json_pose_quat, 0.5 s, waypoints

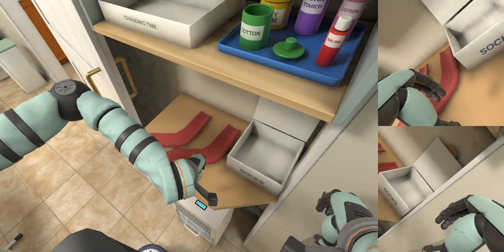R 371 -347 1134, 0 1 -100, 100 -1 0, 37, tips 12 15 104, 18 65 106, 4 65 105. L 420 -84 961, 1 1 -100, -98 -21 -1, 44, tips 13 -11 104, 18 -67 105, 4 -67 105. Base. Camera 209 -224 1511, 51 36 -78, 49 -87 -9
{"right": {"position": [0.371, -0.347, 1.134], "rotation": [0.002, -0.710, -0.704, -0.004], "gripper": 0.037, "thumb": [0.012, 0.015, 0.104], "index": [0.018, 0.065, 0.106], "middle": [0.004, 0.065, 0.105]}, "left": {"position": [0.420, -0.084, 0.961], "rotation": [0.004, -0.777, 0.630, -0.001], "gripper": 0.044, "thumb": [0.013, -0.011, 0.104], "index": [0.018, -0.067, 0.105], "middle": [0.004, -0.067, 0.105]}, "base": [0.000, 0.000, 0.000]}

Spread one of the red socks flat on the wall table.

{"right": {"position": [0.377, -0.334, 1.136], "rotation": [0.000, -0.710, -0.704, 0.001], "gripper": 0.038, "thumb": [0.012, 0.014, 0.104], "middle": [0.003, 0.064, 0.105]}, "left": {"position": [0.424, -0.073, 0.960], "rotation": [-0.002, -0.777, 0.630, -0.002], "middle": [0.004, -0.067, 0.106]}, "base": [0.034, 0.099, 0.046]}
